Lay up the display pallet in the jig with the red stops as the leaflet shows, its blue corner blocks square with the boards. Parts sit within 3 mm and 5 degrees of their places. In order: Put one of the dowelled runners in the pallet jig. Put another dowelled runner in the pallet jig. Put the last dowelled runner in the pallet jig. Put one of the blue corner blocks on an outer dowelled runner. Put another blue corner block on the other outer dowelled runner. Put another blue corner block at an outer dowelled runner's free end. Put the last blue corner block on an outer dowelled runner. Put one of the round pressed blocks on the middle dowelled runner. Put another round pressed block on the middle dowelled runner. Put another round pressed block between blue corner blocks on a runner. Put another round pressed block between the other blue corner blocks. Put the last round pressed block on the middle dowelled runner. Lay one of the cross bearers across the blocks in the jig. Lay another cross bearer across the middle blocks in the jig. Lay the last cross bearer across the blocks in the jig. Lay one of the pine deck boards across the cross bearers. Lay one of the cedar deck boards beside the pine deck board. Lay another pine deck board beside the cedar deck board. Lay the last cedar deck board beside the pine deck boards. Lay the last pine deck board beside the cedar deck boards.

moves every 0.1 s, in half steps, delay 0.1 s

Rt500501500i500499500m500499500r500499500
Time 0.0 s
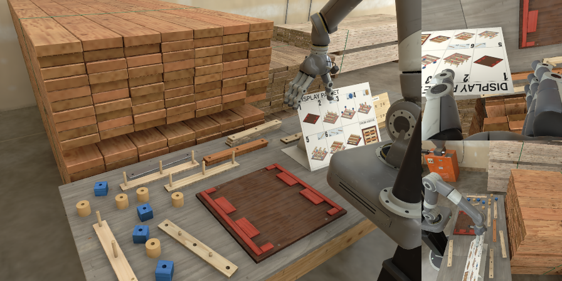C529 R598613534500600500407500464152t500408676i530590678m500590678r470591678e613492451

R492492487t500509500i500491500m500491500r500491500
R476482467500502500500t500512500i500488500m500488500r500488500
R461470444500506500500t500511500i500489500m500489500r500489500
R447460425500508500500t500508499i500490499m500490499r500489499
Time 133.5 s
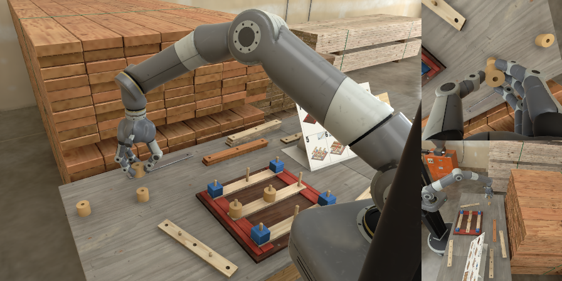C529 R442642459495600501401495510034t500476675i530514675m500533680r470516675e526532412

R615500527500506500500
R615500527498504499500t500513496
R615500527498504499500
R615498527500504500500m500476493
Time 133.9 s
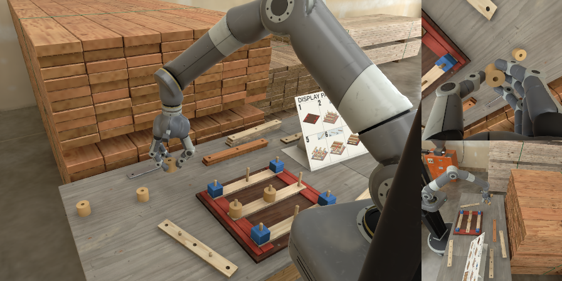C529 R471641465494600501401494514034t500476675i530514675m500533680r470515675e542520414

R615498527500504500500t500513496
R615500527498506499500i500501500m500477493r500501500
R615500527498506499500
R615500527500504500500t500512496
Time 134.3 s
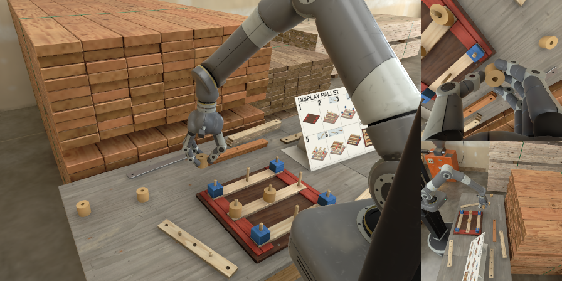C529 R497641471494600501402494517034t500476675i530514675m500532680r470516675e556512414

R613502526500504500500
R606506526498504499500
R595512524498504499500
R577518519500504500500
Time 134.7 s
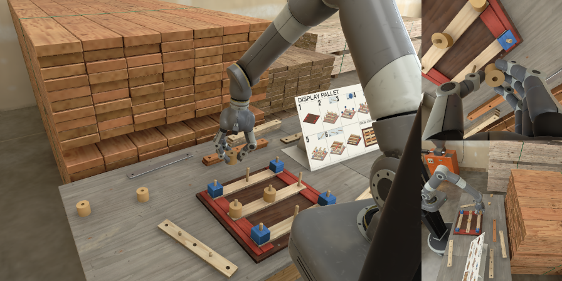C529 R519641476493600502402493520034t500475675i530515675m500532680r470516676e569508415

R551526510
R528528505
R512516503
hold
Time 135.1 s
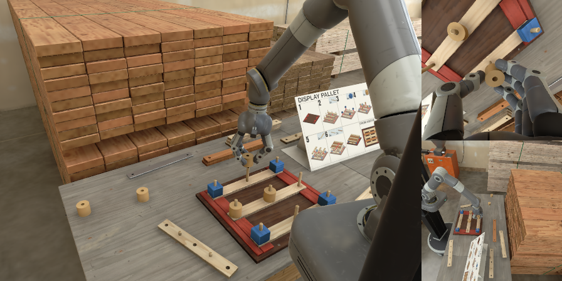C529 R534647480493600501403493522034t500475675i530515675m500532680r470516676e574509417

hold
hold
R500502500
R500504500
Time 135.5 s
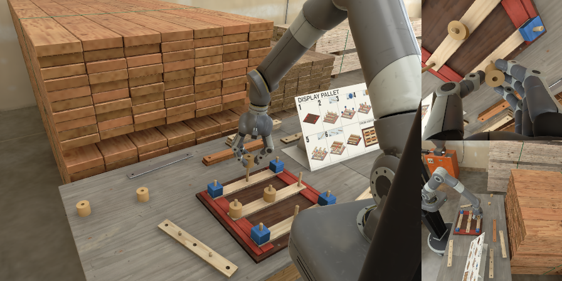C529 R535647480493600502403493522034t500475675i530515675m500532680r470516676e574510417

R502508501501500503500
R502510501
R503510499
R500508500
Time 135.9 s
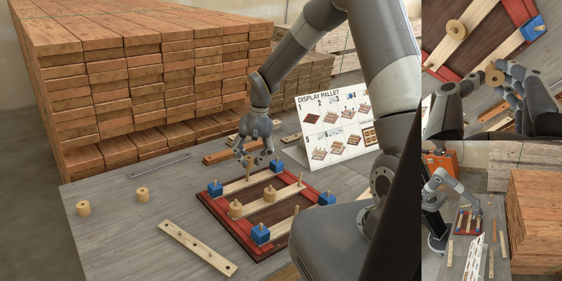C529 R535649480492600502403492522034t500475675i530515675m500532680r470516676e575510418

R500508500
R500508500
R500508500
R500510500
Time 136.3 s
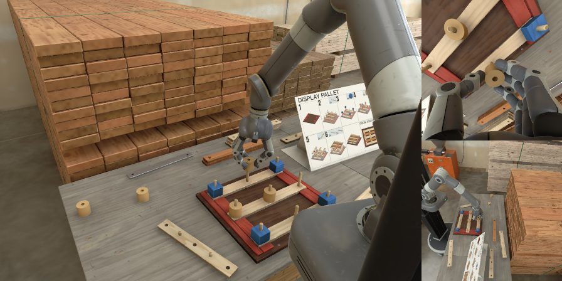C529 R535651480492600502403492522034t500475675i530515675m500532680r470516676e575511419

R500508500
hold
hold
R500510500
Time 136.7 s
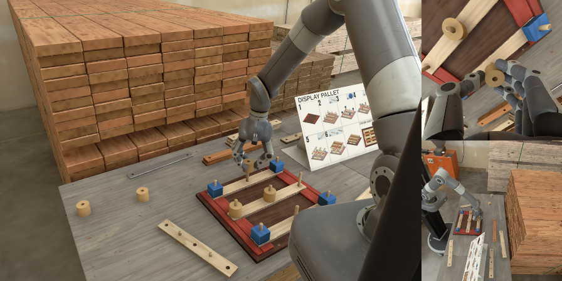C529 R535653481492600502403492522034t500475675i530515675m500532680r470516676e574512420

R500522500499500502500
R502530501
R503532499501500503500t500512497m500476492
R501532498
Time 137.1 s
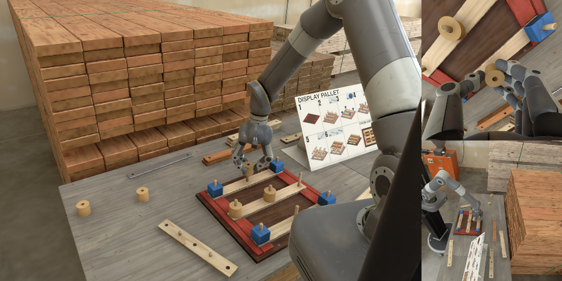C529 R535656481492600501403492522034t500475675i530515675m500532680r470516676e574515423

R500530500
R500524500
R501518498
R501512498t500512496m500478493
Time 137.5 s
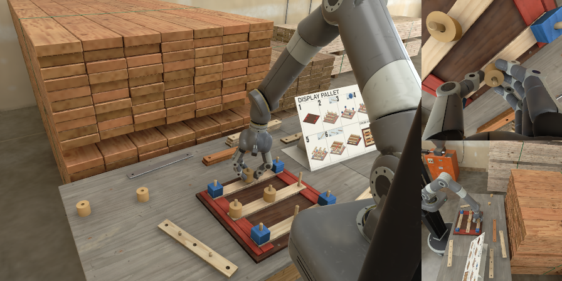C529 R535663481491600501403491522034t500474676i530515675m500531679r470516676e574518426

R500508500
hold
hold
Rt500508497m500484495
Rt500503499m500494499
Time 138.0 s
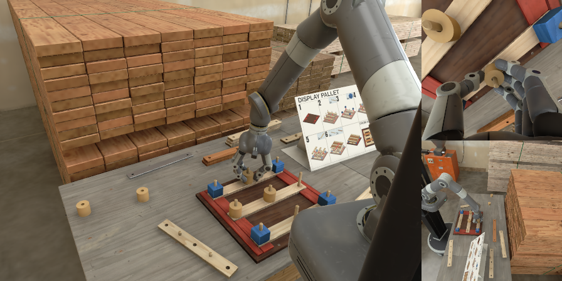C529 R535665481491600502403491522034t500474676i530515675m500531679r470516676e574519427

Rt500499500i500501500m500501500r500501500
Rt500498500i500502500m500502500r500502500
Rt500496500i500504500m500503500r500504500
Rt500495500i500505500m500503500r500505500
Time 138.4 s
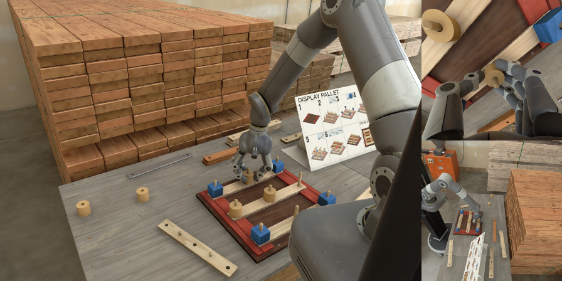C529 R535665481491600502403491522038t500473676i530516675m500534679r470517676e574519427

Rt500488500i500517502m500510499r500516502
Rt500488500i500519502m500508499r500517502
Ri500516502m500503499r500515502
Ri500509501m500498499
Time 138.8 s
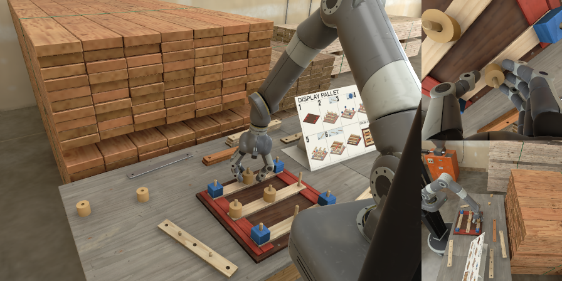C529 R535665481491600502403490522057t500462676i530532677m500542679r470532677e574519427

hold
Rm500497500
R500496500i500501500r500501500
R500474500m500499500r500501500
R497446498
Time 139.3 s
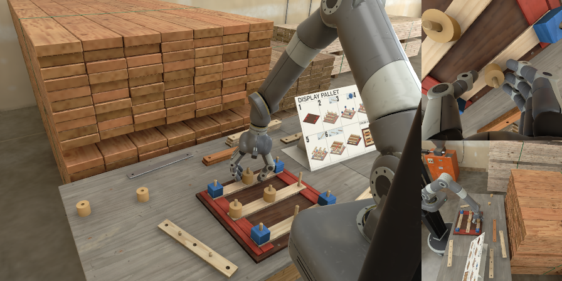C529 R535665481491600502403490522057t500459676i530537678m500539678r470537678e574519427

R485422497500502500500
R467412495
R439420490500502500500
R414438485498504499500
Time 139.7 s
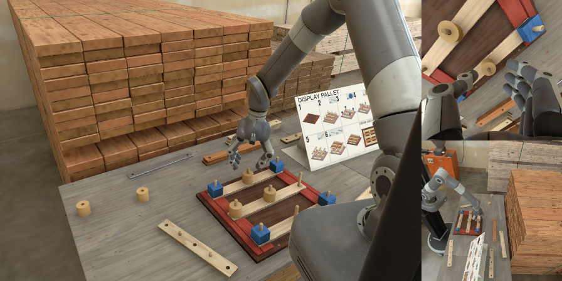C529 R531649480490600502403490523056t500459676i530538678m500538678r470538678e574511419

R399464482498506496500
R391484482499506497500
R388496479499504497500
R388498479498504499500
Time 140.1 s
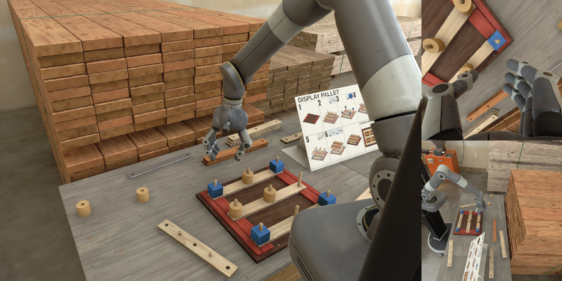C529 R510640476492600502404492527056t500459676i530538678m500538678r470538678e563509414

R388500479500506500500
R387500481501506498500
R387500481501504498500
R388502479500504500500
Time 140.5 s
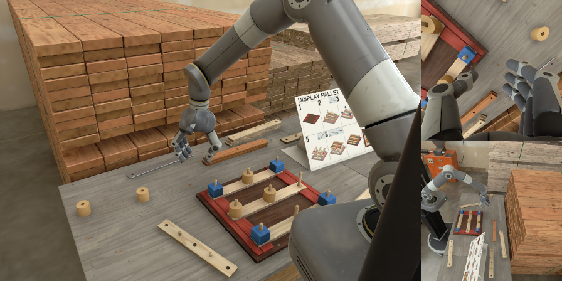C529 R488640472493600502405493530056t500459676i530538678m500538678r470538678e548516414

R388502479500506500500
R388504479501506498500
R391518479501504498500
R401536481500504500500
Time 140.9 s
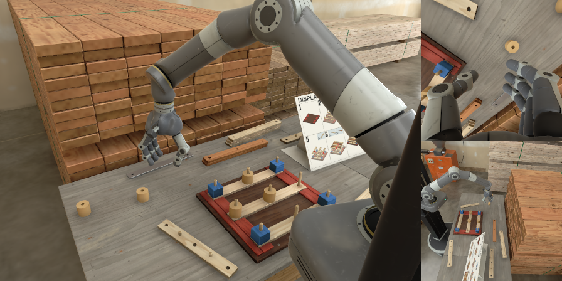C529 R459640467496600501406495535056t500459676i530538678m500538678r470538678e533526413

R427552487500504500500
R452562492
R475558498
R492546502
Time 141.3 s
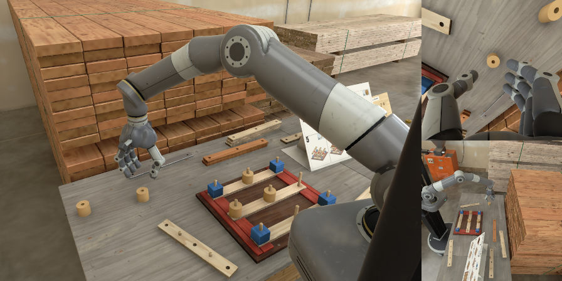C529 R442651463497600501407497537056t500459676i530538678m500538678r470538678e520543413

R499524502
R501508498
hold
hold
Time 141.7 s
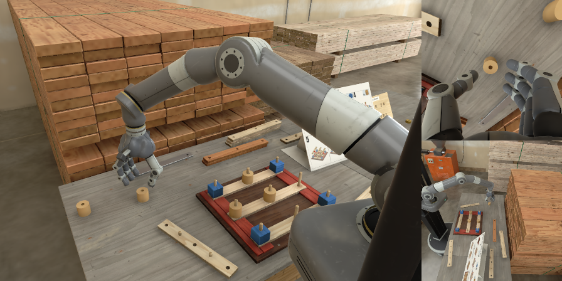C529 R441658463497600501407496537056t500459676i530538678m500538678r470538678e518547413

hold
hold
R500518500
R500538500500502500500
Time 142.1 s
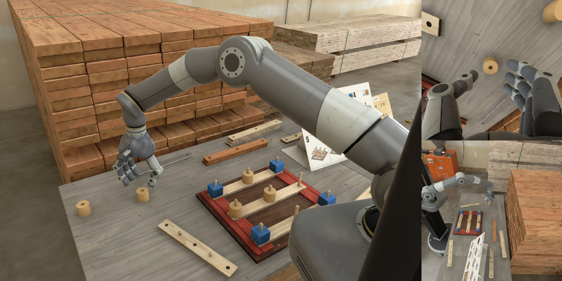C529 R441658463496600502407496537056t500459676i530538678m500538678r470538678e518546413

R501548498
R499546497
R501538498
R500528500
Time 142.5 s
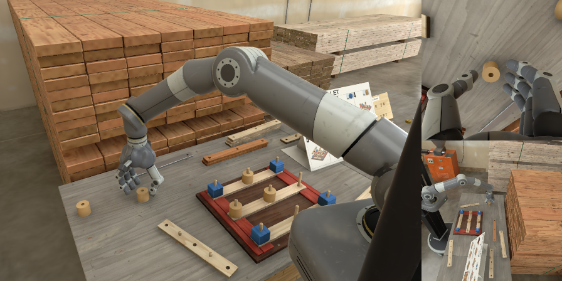C529 R441668463497600501408496538056t500459676i530538678m500538678r470538678e516552414

R500514500
hold
R502498501
hold
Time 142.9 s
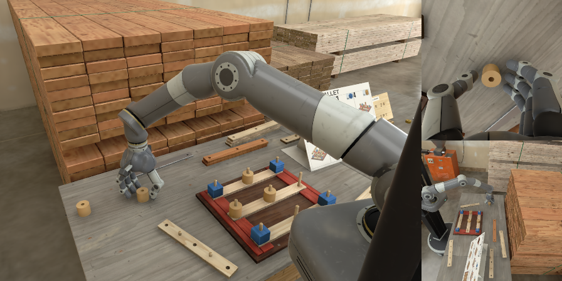C529 R440671463496600502408496538056t500459676i530538678m500538678r470538678e516554415

hold
hold
Rt500509500i500492500m500492500r500492500
Rt500512500i500489500m500488500r500488500
Rt500512500i500489500m500488500
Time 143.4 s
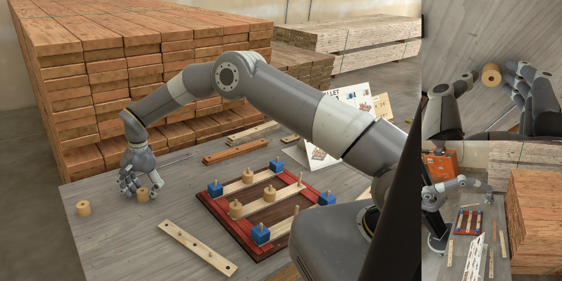C529 R441671463496600502408496538050t500462676i530535678m500535678r470535678e516554415

Rt500513500i500489500m500488500r500488500
Rt500503499i500499500m500499500r500499500
Rt500509497i500498499m500495498r500498499
Rt500516494i500496498m500491497r500496498
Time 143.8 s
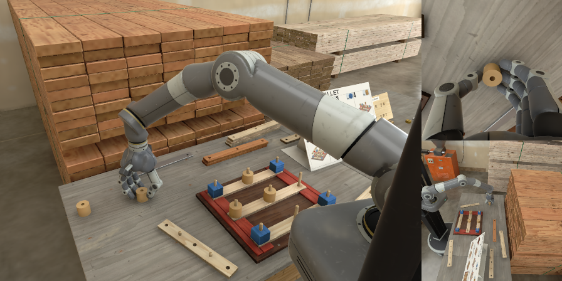C529 R441671463496600502408496538035t500470677i530524678m500529679r470524678e516554415

Rt500518493i500493498m500488496r500493498
R500488500t500518494i500492498m500484496r500492498
R500468500i500494499m500481495
R503440499m500479494r500496499
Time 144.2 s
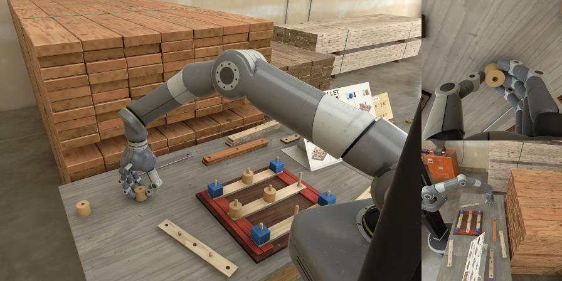C529 R440669463496600502408496538033t500476674i530519676m500533679r470518676e516554415

R508414498i500497500m500477494
R526402494r500498500
R552406484500498500500
R578424478
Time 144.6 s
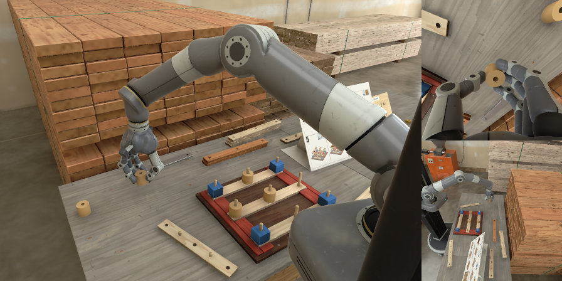C529 R445650462496600502407495538033t500477674i530515675m500533679r470515675e520541412

R600450474498496499500m500476494r500499500
R612476470498496499500
R618492469498496499500
R618500469498496499500
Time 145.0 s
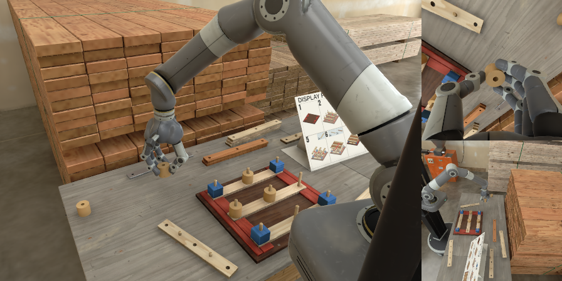C529 R464641457495600502407494535033t500477674i530515675m500533680r470514675e536519408

R616500468498496499500
R616500468498496499500
R618500469498496499500t500513497m500476493
R617500471498494499500
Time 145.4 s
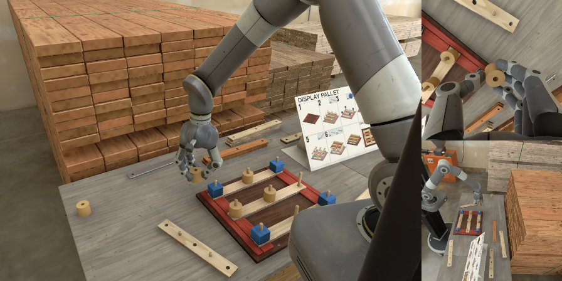C529 R493641449494600502405494532033t500477674i530515675m500533680r470514675e551505403

R615500470
R615500470498496499500t500512496m500477493
R616500468500496500500t500511496i500501500m500481494r500501500
R616500468500496500500t500510497m500482495r500502501
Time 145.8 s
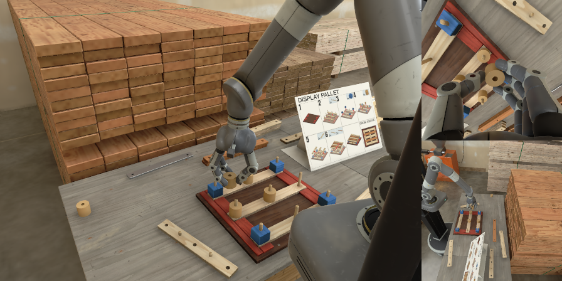C529 R516641443494600502404494529033t500476676i530515675m500532680r470514675e565497396

R615500470498496499500t500509497i500502501
R615500470498496499500m500481494
R615502470498496499500t500509497m500480494r500501500
R607506471498496499500t500508497
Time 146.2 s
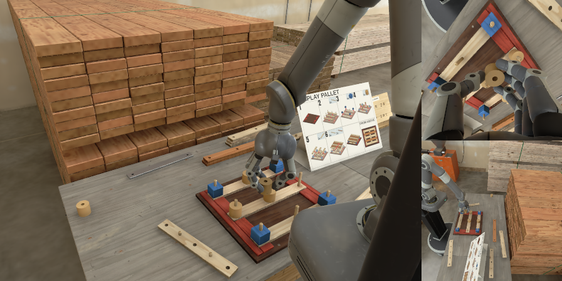C529 R545641435493600502403493525033t500475676i530517676m500532679r470516676e578491387

R595512475500496500500r500501500
R572520479t500510497
R548528487t500511496
R526526494t500512496i500499499m500480494r500499500
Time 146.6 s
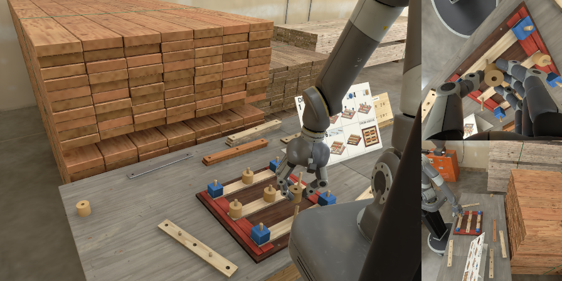C529 R564645430492600502403492523033t500474676i530517676m500531679r470517676e585489383

R510512500t500513496
hold
hold
hold
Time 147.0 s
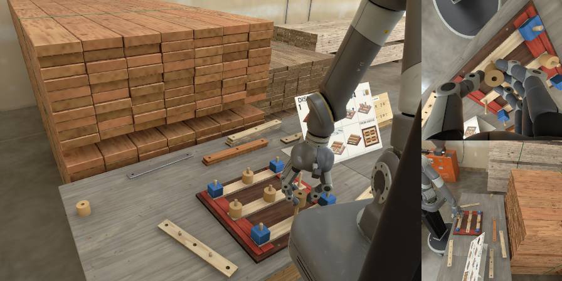C529 R566647429493600502403493523033t500475676i530516675m500531679r470516676e586490386

R499502502500498500500
R500504500
R500506500
R499508502
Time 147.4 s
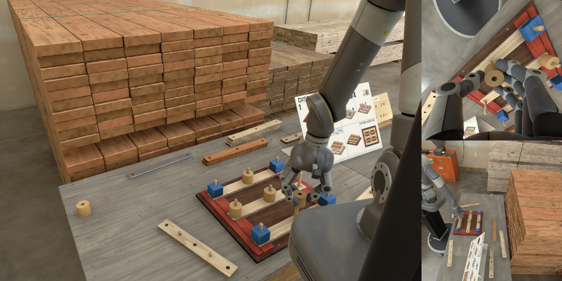C529 R566648429493600502403493522033t500475676i530516675m500531679r470516676e586490387

R499508502
R500508500
R500510500
R500510500
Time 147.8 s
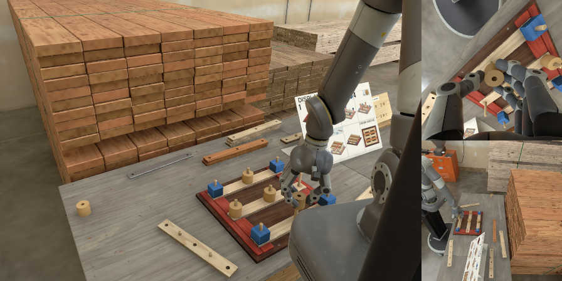C529 R566650430493600502403493522033t500475676i530516675m500531679r470516676e586491389

R500508500
R500508500
R500508500
hold
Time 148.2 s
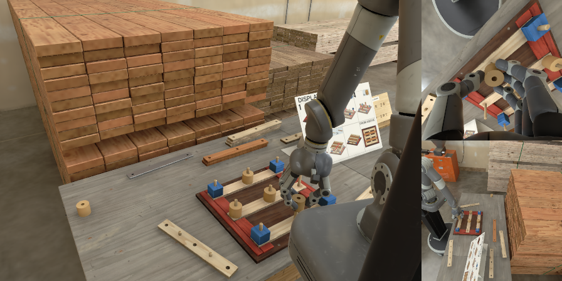C529 R566652430493600502403493522033t500475676i530516675m500531679r470516676e586492392

hold
hold
R501510498
R501522498
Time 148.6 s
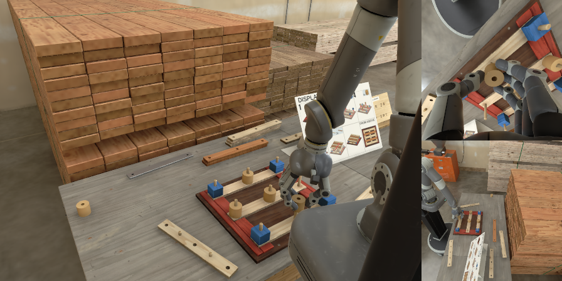C529 R566652430493600502403493522033t500475676i530516675m500531679r470516676e586493392

R500528500501500503500
R500530500
R501532498
R500530500
